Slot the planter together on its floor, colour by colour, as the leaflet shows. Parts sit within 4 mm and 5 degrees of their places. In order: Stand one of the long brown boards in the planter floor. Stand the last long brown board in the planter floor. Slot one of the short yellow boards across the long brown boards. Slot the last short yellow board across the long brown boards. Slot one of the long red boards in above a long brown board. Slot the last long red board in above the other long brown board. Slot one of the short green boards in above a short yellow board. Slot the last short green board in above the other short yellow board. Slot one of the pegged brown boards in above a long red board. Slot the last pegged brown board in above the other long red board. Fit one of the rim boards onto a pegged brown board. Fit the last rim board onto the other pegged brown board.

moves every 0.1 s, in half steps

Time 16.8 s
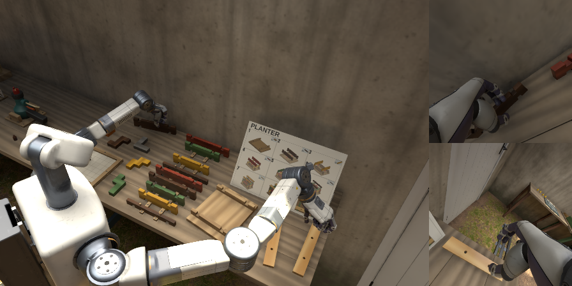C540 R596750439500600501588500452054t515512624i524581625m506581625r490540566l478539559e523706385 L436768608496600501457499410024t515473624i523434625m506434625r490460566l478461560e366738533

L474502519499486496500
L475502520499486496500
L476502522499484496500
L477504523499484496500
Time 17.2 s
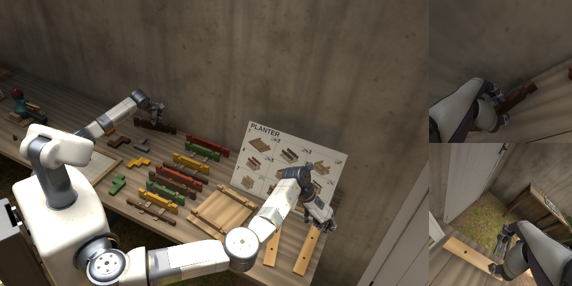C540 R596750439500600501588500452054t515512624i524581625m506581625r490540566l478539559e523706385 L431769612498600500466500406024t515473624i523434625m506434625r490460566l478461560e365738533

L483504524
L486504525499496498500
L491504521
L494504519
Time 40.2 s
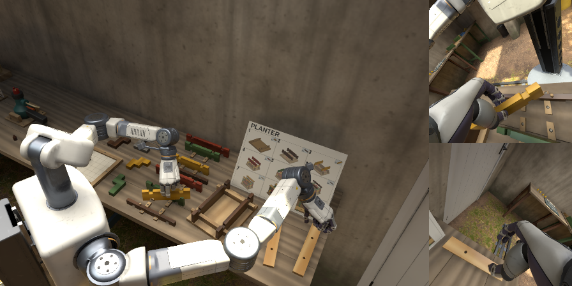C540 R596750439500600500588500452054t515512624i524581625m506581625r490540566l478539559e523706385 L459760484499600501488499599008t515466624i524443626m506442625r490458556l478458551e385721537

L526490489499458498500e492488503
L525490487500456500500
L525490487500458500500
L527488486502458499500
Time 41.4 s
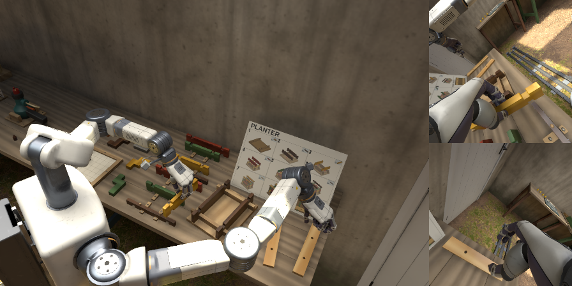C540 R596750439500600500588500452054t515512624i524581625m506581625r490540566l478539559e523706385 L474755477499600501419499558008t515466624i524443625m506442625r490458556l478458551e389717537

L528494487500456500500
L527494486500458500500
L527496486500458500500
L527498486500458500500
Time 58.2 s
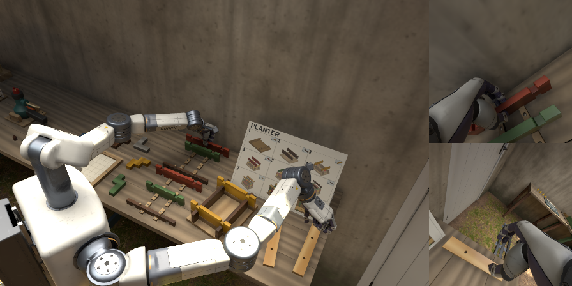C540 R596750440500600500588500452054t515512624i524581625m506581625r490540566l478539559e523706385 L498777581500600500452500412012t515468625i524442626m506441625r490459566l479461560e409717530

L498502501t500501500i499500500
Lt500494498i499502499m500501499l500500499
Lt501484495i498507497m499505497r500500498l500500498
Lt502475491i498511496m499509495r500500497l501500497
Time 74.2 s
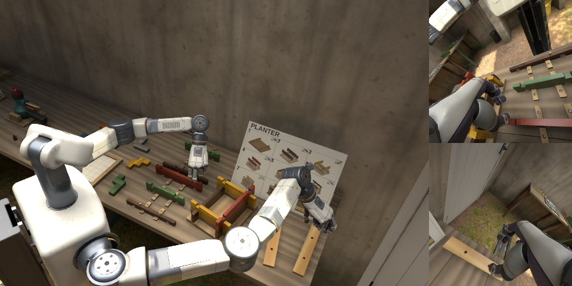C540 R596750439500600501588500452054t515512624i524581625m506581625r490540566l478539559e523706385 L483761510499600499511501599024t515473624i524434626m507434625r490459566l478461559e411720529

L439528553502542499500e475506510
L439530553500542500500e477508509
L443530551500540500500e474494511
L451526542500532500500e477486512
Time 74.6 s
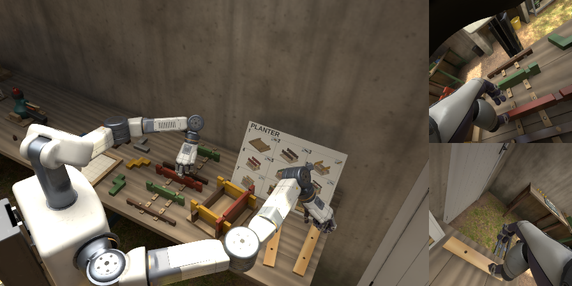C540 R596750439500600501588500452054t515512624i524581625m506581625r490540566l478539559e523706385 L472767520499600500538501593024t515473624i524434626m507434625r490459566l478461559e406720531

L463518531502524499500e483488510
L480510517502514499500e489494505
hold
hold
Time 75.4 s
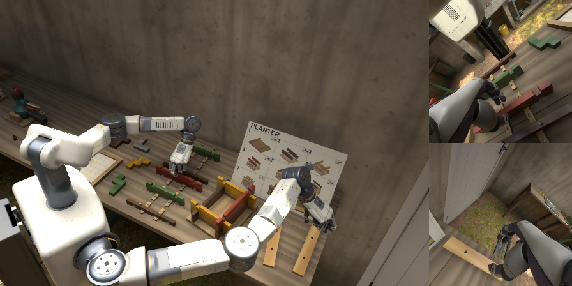C540 R596750439500600500588500452054t515512624i524581625m506581625r490540566l478539559e523706385 L467770524500600500548499588024t515473624i524434626m507434625r490459566l478461559e404719532

L502532499t500495500i500506500m500504501
L500536500
L500530500t500495500i500507500m500505500
L500518500t500495500i500507500m500506500
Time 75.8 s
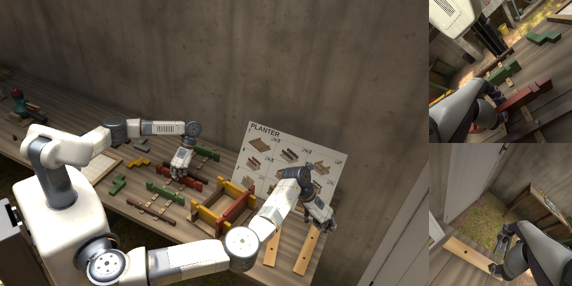C540 R596750440500600500588500452054t515512624i524581625m506581625r490540566l478539559e523706385 L467777524500600500548500588014t515468625i524440626m507439626r490459566l478461559e404722532

L500506500t500495500i500507500m500506500
L500502500t499500500i500502499m500506500
Lt500494498i499506498m499503498
Lt501483494i498509496m499506496r500500498l501500498
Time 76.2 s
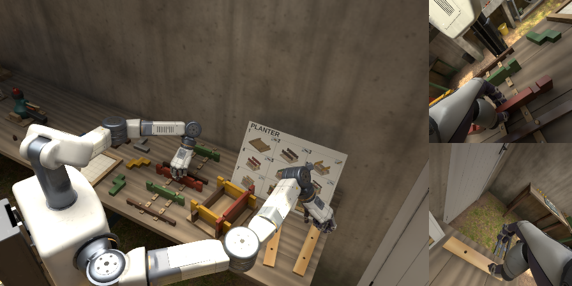C540 R596750439500600501588500452054t515512624i524581625m506581625r490540566l478539559e523706385 L467777524500600501548499588011t515469625i524443626m507443626r490459566l478461559e404722531

Lt503473490i497513496m499509495r500500497
L500498500t503472489i497514495m499511495l501500497
L500482500i497515494r500500497
L502462499t503474490m499512494r500500497l501500497
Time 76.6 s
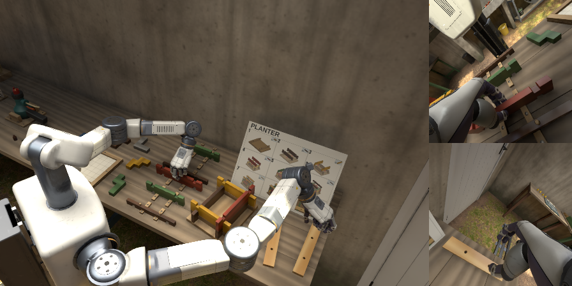C540 R596750439500600500588500452054t515512624i524581625m506581625r490540566l478539559e523706385 L467775524500600500548500588008t515466624i525443626m506442625r490460562l479461556e404722532

L503438490500496500500e496464508
L506424481500490500500r500500497l500500498e493450510
L511428470500478500500t504474489l500500498e490458510
L512440462500466500500e483472510
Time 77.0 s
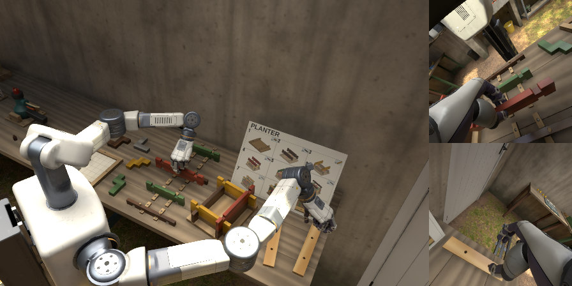C540 R596750439500600501588500452054t515512624i524581625m506581625r490540566l478539559e523706385 L468762520500600501539499592008t514466624i525444626m506442625r490460559l479461553e403714533

L516456457500460500500r500499498l500499498
L518460453500458500500
L524466451498458501500
L525466453500458500500r500499499l500499499
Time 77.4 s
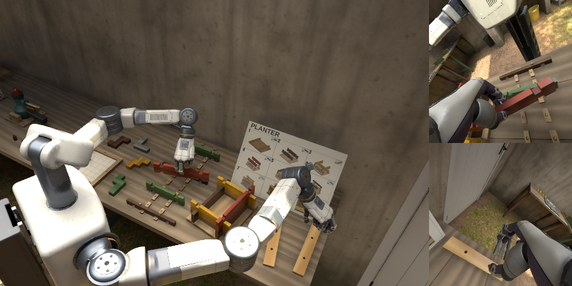C540 R596750440500600500588500452054t515512624i524581625m506581625r490540566l478539559e523706385 L472755511499600501512499599008t514466624i525444626m506442625r490459557l479460552e400712535

L527472456499458498500
L530474456499458498500
L533480460497460500500t505474490r499499499l500499499
L537482462500460500500
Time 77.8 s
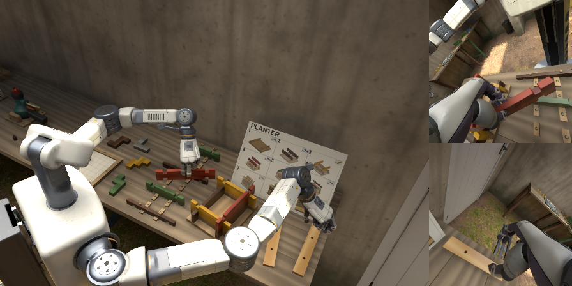C540 R596750440500600500588500452054t515512624i524581625m506581625r490540566l478539559e523706385 L478750503499600500484500599008t514466624i525444626m506442625r490458556l478458551e399711535

L541488464500458500500
L542490465500458500500
L544494469500458500500
L546496472499458498500
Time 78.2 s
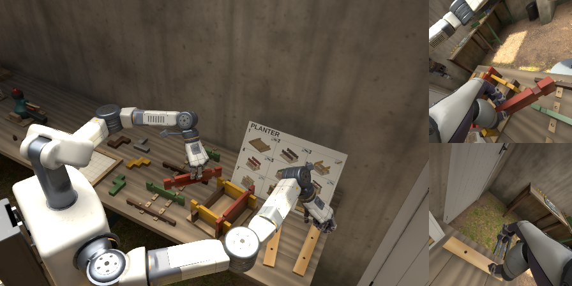C540 R596750439500600500588500452054t515512624i524581625m506581625r490540566l478539559e523706385 L487748496499600501457499590008t515466624i525444626m506442625r490458556l478458551e401710534

L549502472499458498500
L553504474500460500500
L557508477502460499500
L558510478502460499500
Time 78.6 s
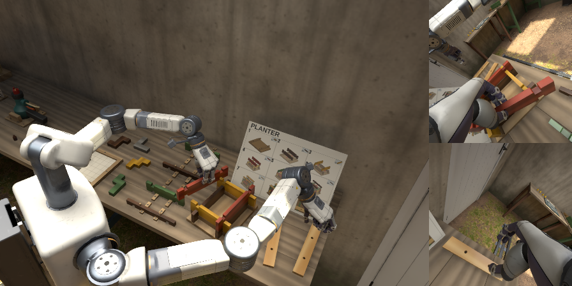C540 R596750440500600500588500452054t515512624i524581625m506581625r490540566l478539559e523706385 L496749492499600500436499577008t515466624i525444626m506442625r490458556l478458551e405709533

L552512483500464500500e526488489
L542510487500470500500
L525508494502482499500
Li495515493r500499500
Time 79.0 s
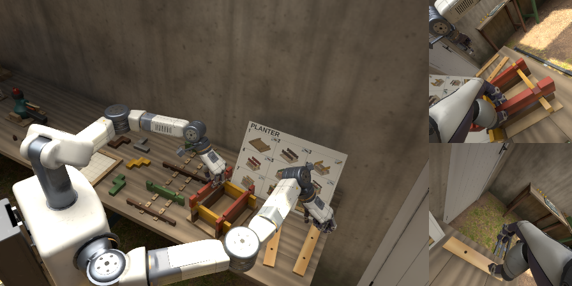C540 R596750439500600500588500452054t515512624i524581625m506581625r490540566l478539559e523706385 L504751489499600500422499563008t515466624i525444626m506442625r490458556l478458551e410707530

hold
L498498501499500498500
hold
hold
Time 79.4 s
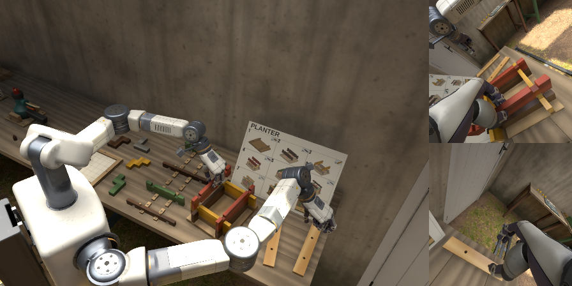C540 R596750440500600500588500452054t515512624i524581625m506581625r490540566l478539559e523706385 L504751489500600500422500562008t515466624i522443626m505443625r490457556l478458551e410707531

L499504498503500500500
L499510498504500499500
L499514498
L500516500502500499500
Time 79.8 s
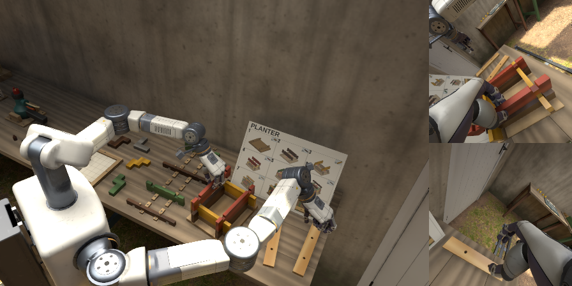C540 R596750439500600501588500452054t515512624i524581625m506581625r490540566l478539559e523706385 L504753489500600502422499562008t515466624i522443626m505443625r490457556l478458551e410708531

L500520500502500499500
L500520500
L498516497t505474489i498515494
hold
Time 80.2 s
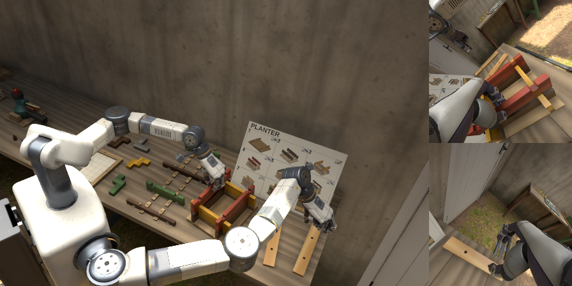C540 R596750439500600500588500452054t515512624i524581625m506581625r490540566l478539559e523706385 L504756489501600503422499562008t515466624i522443626m505443625r490457556l478458551e410709531

L496504498498500501500
L497504500495500503500
L500504500
L501504502498500504500
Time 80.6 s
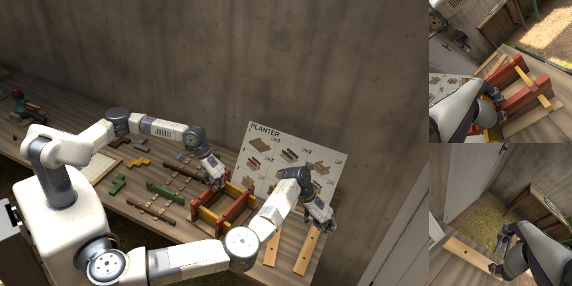C540 R596750439500600500588500452054t515512624i524581625m506581625r490540566l478539559e523706385 L504757488499600501422499562008t515466624i522443626m505443625r490457556l478458551e410710531

hold
L500502500498500501500t504474490
hold
hold
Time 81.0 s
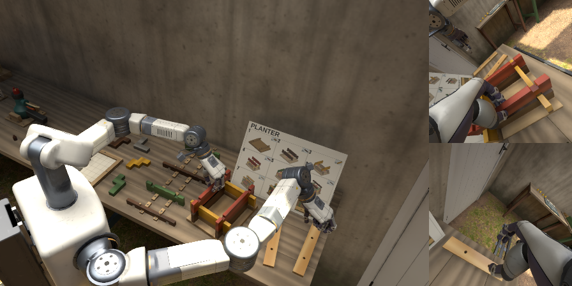C540 R596750439500600500588500452054t515512624i524581625m506581625r490540566l478539559e523706385 L504757488498600500422499562008t514466624i522443626m505443625r490457556l478458551e410710530

L500496500
L500492500503500500500
L500490500503502500500
L500494500503504500500
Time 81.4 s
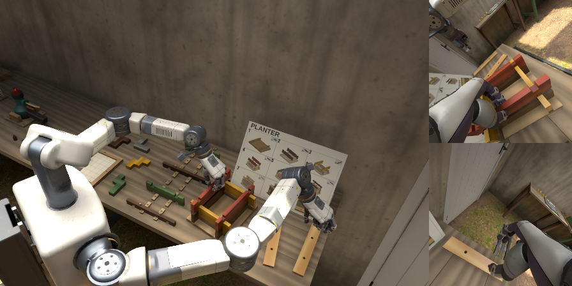C540 R596750439500600500588500452054t515512624i524581625m506581625r490540566l478539559e523706385 L504756488498600501422498563008t515466624i522443626m505443625r490457556l478458551e410710530

L500504500
L500510500
hold
Lt503474489m500510495
hold
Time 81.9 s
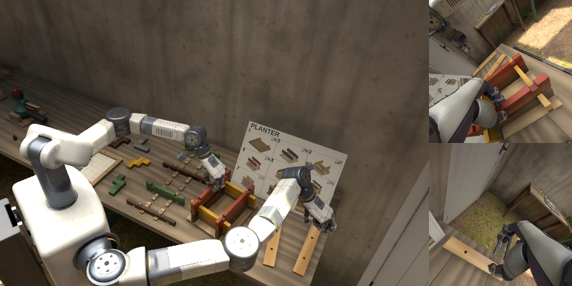C540 R596750439500600501588500452054t515512624i524581625m506581625r490540566l478539559e523706385 L504757489498600501423498563008t515466624i522443626m506443625r490457556l478458551e411710530

hold
L500498500
L500492500501502502500
L500492500503504500500
L500494500503506500500
L498502501
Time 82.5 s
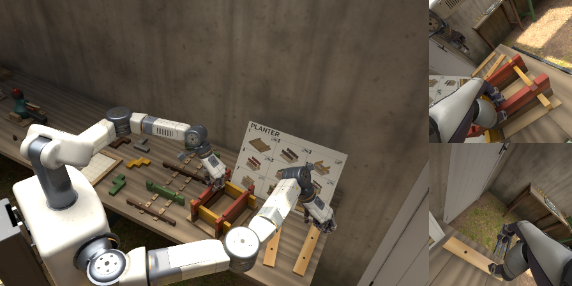C540 R596750439500600500588500452054t515512624i524581625m506581625r490540566l478539559e523706385 L504756488497600502424496565008t515466624i522442626m506443625r490457556l478458551e411710530

L498508501
L498510501t501475490
hold
hold
L500498500
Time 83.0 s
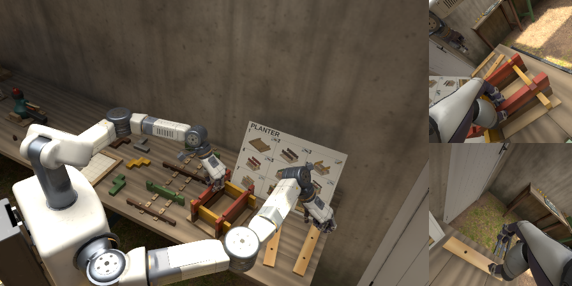C540 R596750439500600501588500452054t515512624i524581625m506581625r490540566l478539559e523706385 L504757489498600502424496565008t515466624i522442626m506443625r490457556l478458551e411710530

L500492500
L498492501501504502500
L498496501e500492500
L498504501e500496500
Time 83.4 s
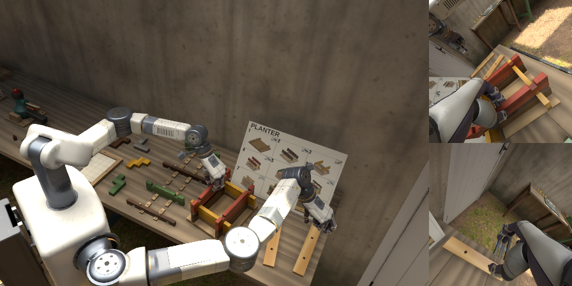C540 R596750439500600500588500452054t515512624i524581625m506581625r490540566l478539559e523706385 L504756489497600503425496566008t515466624i522442626m506443625r490457556l478458550e412710530

L498510501500502500500
L498510501
hold
hold
L500498500
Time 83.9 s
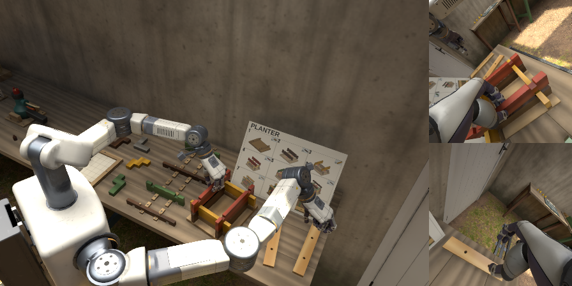C540 R596750439500600501588500452054t515512624i524581625m506581625r490540566l478539559e523706385 L504757489497600503426496567008t515466624i522442626m506443625r490457556l478458551e412710530

L500494500
L498494501501504502500
L498498501
L498504501501504502500
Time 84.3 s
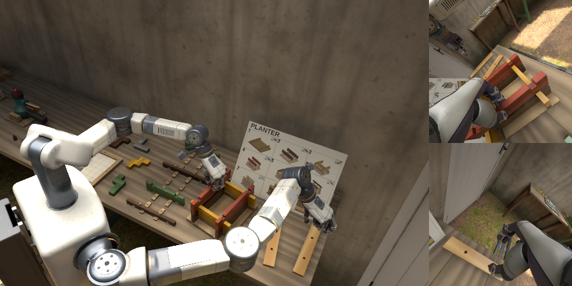C540 R596750439500600500588500452054t515512624i524581625m506581625r490540566l478539559e523706385 L504756489497600503427495568008t515466624i522442626m506443625r490457556l478458551e412709529

L500510500t500475490i499516494
hold
L500506500
hold
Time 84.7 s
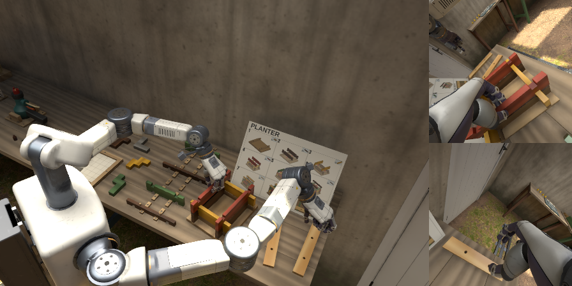C540 R596750440500600500588500452054t515512624i524581625m506581625r490540566l478539559e523706385 L504758489496600503427495568008t515466624i525442626m506443625r490457556l478458551e413710529

hold
L498502501
L501502504
L501510504
L500518503
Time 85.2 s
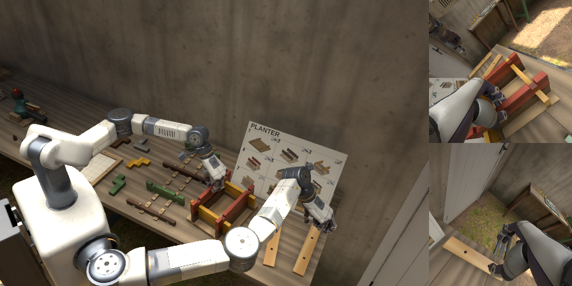C540 R596750439500600501588500452054t515512624i524581625m506581625r490540566l478539559e523706385 L504758489496600503427495568008t516466624i525442626m506443625r490457556l478458550e413710529

L498524501
L501522502
hold
L498514501t498475490m500509496
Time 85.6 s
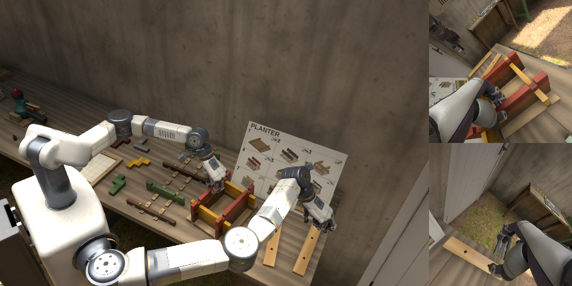C540 R595749439500600501588500452054t515512624i524581625m506581625r490540566l478539559e523706385 L504760489497600503427495568008t516466624i525442626m506443625r490457556l478458550e413712529

hold
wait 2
L500508500t499487496i498508497m500504498
L500502500500500500500t500501500i500501500m500501500
L498500501t500502500i500498500m500498500
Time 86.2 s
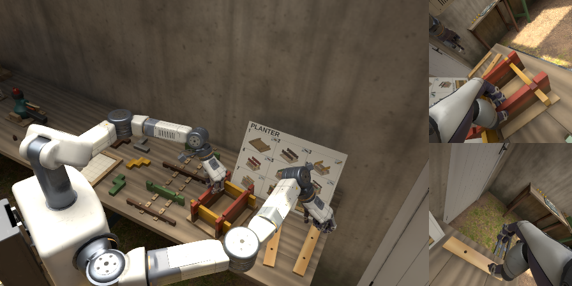C540 R596750439500600501588500452054t515512624i524581625m506581625r490540566l478539559e523706385 L504760489497600503427495568010t516467625i525442626m507443625r490457556l478458550e412712529

L498496501t500503500i500496500m500496500
L498482501t500508500i500489500m500490500r500501502l500501501e503482500
L498466501500498500500t500501500i499496499m500497500r500500503e501474502
L485460510500488500500t500502500i499495499m500495500r500502506l501502505
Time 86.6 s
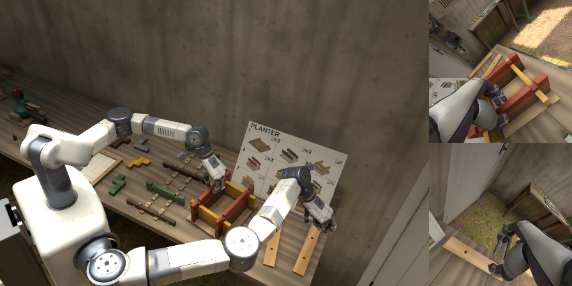C540 R596750440500600500588500452054t515512624i524581625m506581625r490540566l478539559e523706385 L504757489497600503427495568023t516473625i525434626m507436625r490457558l478459551e412709529

L469464522500478500500i499499499r500501504l501501503
L456472534500468500500t499501500i500499500r500500503l500500504
L451482542499464498500r500502504l500501504
L455488547499460498500
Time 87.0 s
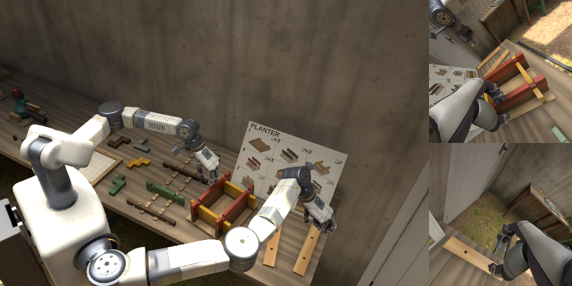C540 R596750440500600501588500452054t515512624i524581625m506581625r490540566l478539559e523706385 L497751495496600503415496553024t515473625i524433626m507434625r490459563l478460556e402705534

L459492549500460500500r500501503l501501503
L464496550500460500500
L470500551502460499500e449484512
L475504555502460499500
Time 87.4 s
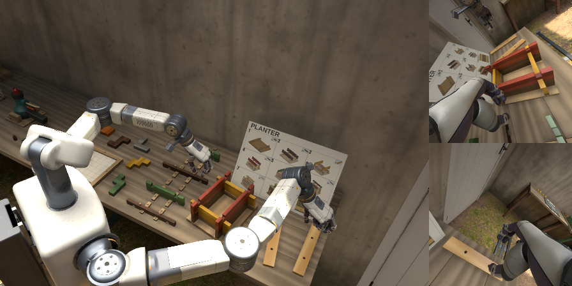C540 R596750439500600501588500452054t515512624i524581625m506581625r490540566l478539559e523706385 L490750505497600502404496528024t515473625i524433626m507434625r490460566l479461559e390703537

L480506558502460499500
L484510560500460500500
L491512563500460500500
L495516565500460500500
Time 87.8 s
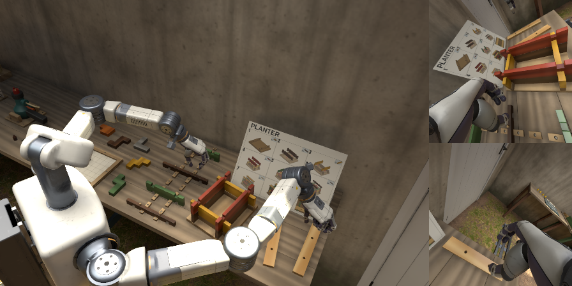C540 R596750439500600501588500452054t515512624i524581625m506581625r490540566l478539559e523706385 L486752516497600501400497501024t515473625i524433626m507434625r490460566l479461559e384702539

L499520567502460499500
L503522569502460499500
L507524569502460499500
L507526569502460499500
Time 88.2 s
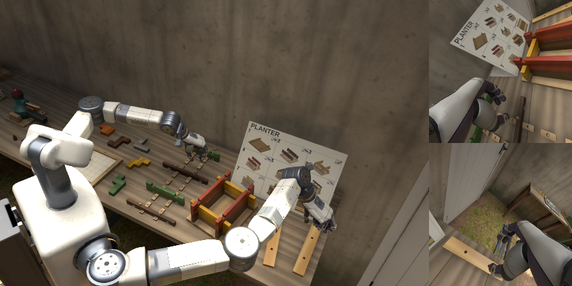C540 R596750439500600500588500452054t515512624i524581625m506581625r490540566l478539559e523706385 L487756530497600500403497474024t515473625i524433626m507434625r490460566l479461559e383704539

L507526569500460497500e509502499
L508524570500460497500
L508524570502460499500
L508524570500460500500
